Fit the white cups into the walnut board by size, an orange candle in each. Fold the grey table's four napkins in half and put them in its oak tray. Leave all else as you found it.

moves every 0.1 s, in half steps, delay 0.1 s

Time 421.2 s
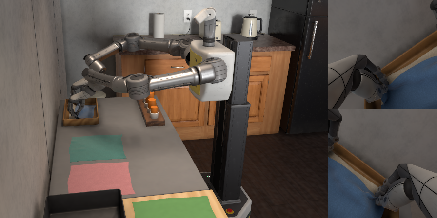C522 R373708766490599498403490477000t517540635i526554636m510557637r489552631e449633843 L381709719490599498597510523000t519451632i527440635m505443634r489446631e472647663

R496496499t498487499i501519500m498514499r500521501 L498496498t496522503i498486501m501484502r500487500
R495496497t497483500i499519499m498516499r500513500 L498496498t496525503i498486500m500486501r500492499
R495496497t498488501i499511500m498509500r500507500 L498496498t498513501i499492500m500494500r500493499
R495496497t499496500i499503500m499503500 L498496498t499503500i499498500
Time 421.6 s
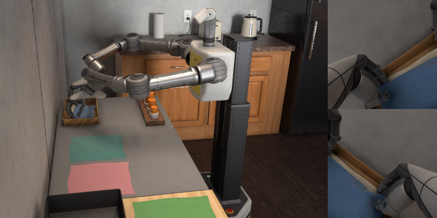C522 R372708766490599498403490477018t516534634i526568636m508568636r489571632e449633842 L380709719490599498597510523019t516465634i526431635m506429635r489431632e472647664

R493496497t500501500i500499500 L497496496
R495496497t500501500 L499496496r500499500
R495498497 L500496498
R497496496 L500496498
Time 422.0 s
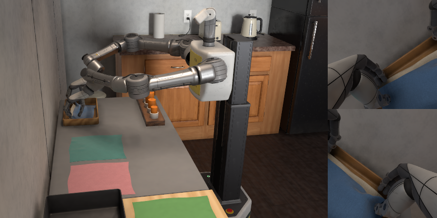C522 R370708766490599498403490477031t515527634i525574635m506574635r489575632e448633841 L379708719490599498597510523030t515473634i525426635m506426635r489425631e472647664

R497498496 L500496498
R500494498 L500494498
R502492500 L502492498
R504484499500500498500 L504484499500500498500
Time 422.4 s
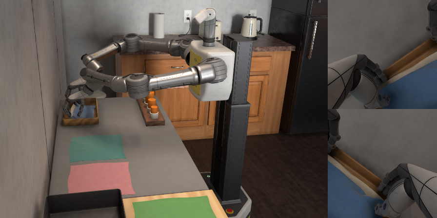C522 R369708766490599498403490477031t515527634i525574635m506574635r489575632e448633840 L379708719490599498597510523030t515472634i525426635m506426635r489425631e472646665

R504478499 L506476499
R504472499502500498500 L506472499
R504468499 L506470499502500498500
R504466497502500498500 L504468499
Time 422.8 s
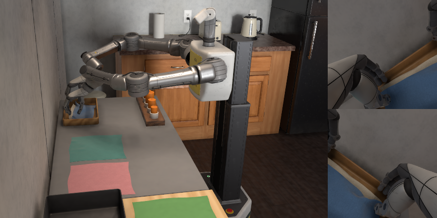C522 R369704766492600498403491477031t515527634i525574635m506574635r489575632e448631840 L379704719491600498597509523030t515472634i525426635m506426635r489425631e472644664

R504468499 L504468499502500498500
R504470499500500498500 L504470499502500498500e499498504
R504470499500500498500 L506470499
R504474499 L506476499500500498500
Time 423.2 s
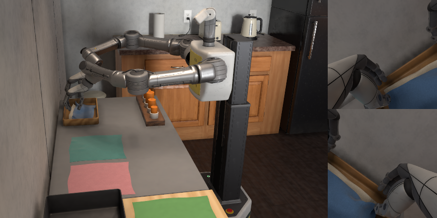C522 R369698766493600499403493477031t515527634i525574635m506574635r489575632e448628841 L379698719493600499597507523030t515472634i525426635m506426635r489425631e471641664

R504480497502500498500 L504480499
R504488497
L504494497
hold
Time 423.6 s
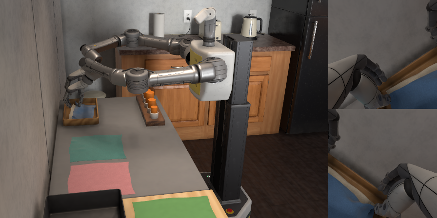C522 R369694766494600499403494477031t515527634i525574635m506574635r489575632e448626841 L380694719494600499597507523030t515472634i525426635m506426635r489425631e471640664

hold
hold
R504498499 L505498495
R506500501 L506498491
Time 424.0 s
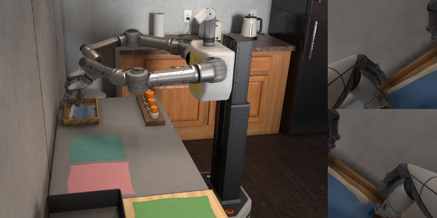C522 R369694766494600499403494477031t515527634i525574635m506574635r489575632e448626841 L380694719494600499597506523030t515472634i525426635m506426635r489425631e471640663

R508500500 L512496486
R508500500500500498500 L517492481500500498500
R511502502 L519490472
R513504502501500496500 L522490465
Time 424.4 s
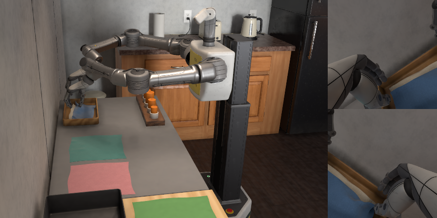C522 R371695766495600499403495477031t515527634i525574635m506574635r489575632e449626841 L382693716494600499597506523030t515472634i525426635m506426635r489425631e472639660

R515506503 L527488460
R517506503501500496500 L530486454502500498500
R519506505501500496500 L533484449
R520506506501500496500 L536484444
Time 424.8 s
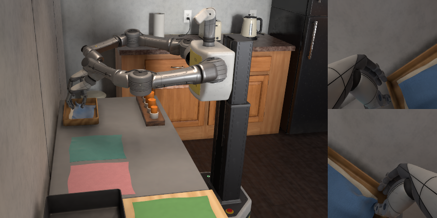C522 R373696767498600500403498477031t515527634i525574635m506574635r489575632e449626842 L387691707495600499597505523030t515472634i525426635m506426635r489425631e476638651

R520508506501500496500 L536486442500500498500
R521508504501500494500 L536490442499500496500
R521508504501500494500 L535494440
R519510504501500494500 L533498439
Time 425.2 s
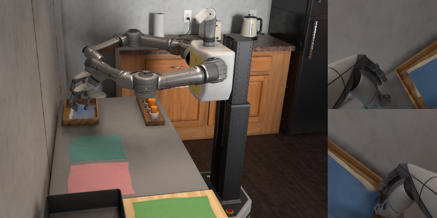C522 R377698768502600500403502477031t515527634i525574635m506574635r489575632e450627844 L394689695496600499597504523030t515472634i525426635m506426635r489425631e482636639

R515514503501500496500 L533502439e536514452
R511518502501500496500 L534504441502500498500e536514454
R504520499501500496500 L534502441
R500524500501500496500 L532502441
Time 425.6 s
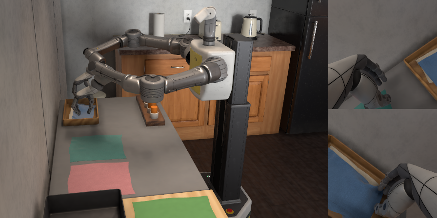C522 R380702769505600501403505477031t515527634i525574635m506574635r489575632e450627845 L401690683497600499597503523030t515472634i525426635m506426635r489425631e490637628

R494520499 L531500439
R491520498502500498500 L533502439
R487518496 L534500441
R485518495 L534502441500500498500
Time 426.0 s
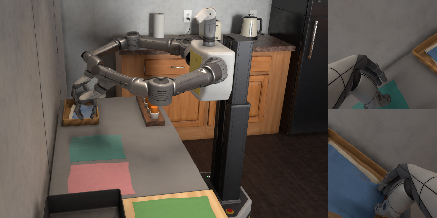C522 R378707769508600502403508477031t515527634i525574635m506574635r489575632e449631843 L407690670497600499597503523030t515472634i525426635m506426635r489425631e499636619

R485516497 L530502445
R487512496 L527502450
R489510496 L524500457
R489510498 L521498461
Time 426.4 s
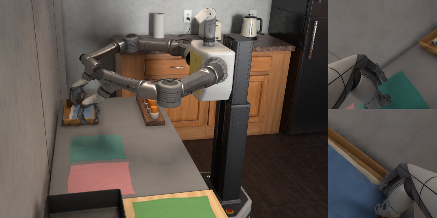C522 R375710768508600502403508477031t515527634i525574635m506574635r489575632e448634840 L413691659498600499597502523030t515472634i525426635m506426635r489425631e508635611

R491508498 L518500468
R494506499 L516500475
R496502499 L511500484
R498500500 L508498490500500498500
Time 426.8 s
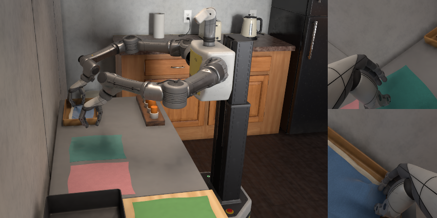C522 R373712767508600502403508477030t515527634i525573635m506574635r489575632e447635838 L417691652498600499597502523030t515472634i525426635m506426635r489425631e514635608

R500500500
L502498500
Ri500501501
hold
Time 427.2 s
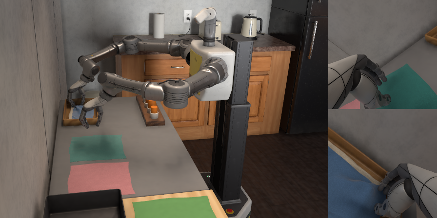C522 R372712767508600502403508477030t515527634i525573635m506574635r489575632e447636837 L417691651499600499597502523030t515472634i525426635m506426635r489425631e515634607

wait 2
L500498502
R501500504
L500498502
hold
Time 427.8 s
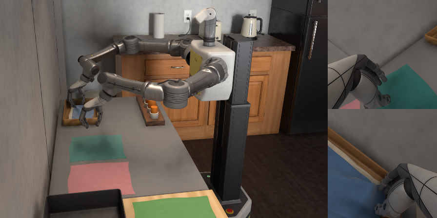C522 R372712767508600502403508477030t515527634i525573636m506574635r489575632e447636837 L417691651499600499597501523030t515472634i525426635m506426635r489425631e514635607

Ri500501500
hold
R502494500t500497500i500505500m500503500r500503500 Lt499504500i500496500m500496500r500496500
R502488500t499494500i500509500m500507500r500506500 L504498497t499507500i500493500m500493500r500493500
R504478499498500502500t499491500i500512499m500510500r500509500 L505498495t498510500i500490500m500490500r500490500
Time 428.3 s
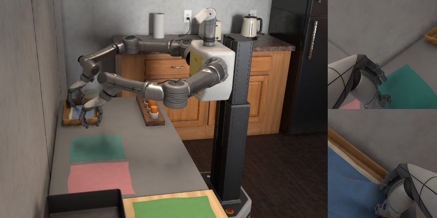C522 R372712768508600502403508477034t515526634i525576636m507575635r489576632e447636837 L417691651499600499597501523034t514474634i525424635m506424635r489423631e514635607

R504468501t498490500i500510500m500511500r500511500 L507500493t498511500i500489500m500489500r500489500
R506456501t498490500i500508500m500510500r500510500 L508500490t498510500i500490500m500491500r500491500
R508446499500500502500 L510500486t499506500i500494500r500494500
R512442488499502504500 L509502482
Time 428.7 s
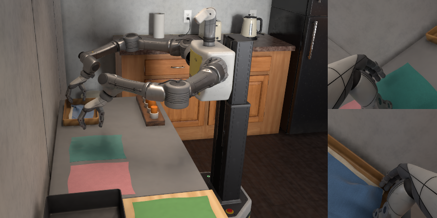C522 R372705767506600501403507477059t513514634i525589636m507589635r489589632e447633839 L418692649499600499597501523059t512487634i525411635m506411635r489411631e516634606

R522442467 L510502478
R534452445498500502500 L514502475
R545466424 L515502471
R553476413501500504500 L514504469502500502500
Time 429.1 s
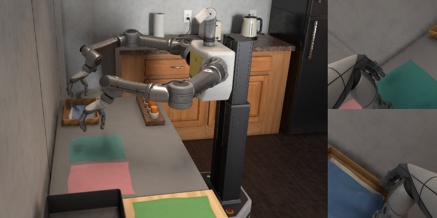C522 R376695761504600500403504478062t512512634i525590636m507590635r489590632e447626838 L419692645499600499597502523062t512488634i525410635m506410635r489409631e519634605

R554480408501500504500 L514504469
R554480408499500504500 L517504470
R552482411 L515502471
R552486409498498502500 L515504471
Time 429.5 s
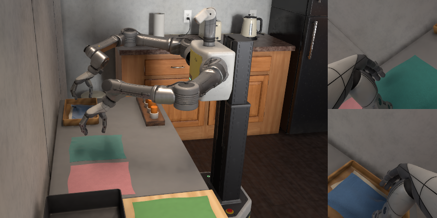C522 R388691740501600500402501478062t512512634i525590636m507590635r489590632e444623828 L423694638498600500597502523062t512488634i525410635m506410635r489409631e525634602

R550494407 L515504471
R547504406500500502500 L515504471
R545510406 L515502471
R545514406 L515504471
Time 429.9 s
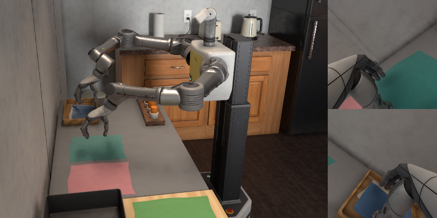C522 R398690720500600500403500478062t512512634i525590636m507590635r489590632e442622813 L425695631498600500597502523062t512488634i525410635m506410635r489409631e529634600

R546516408 L515506473
R544514408 L514510475
R545514406498500502500 L512516477
R545514406 L511522482
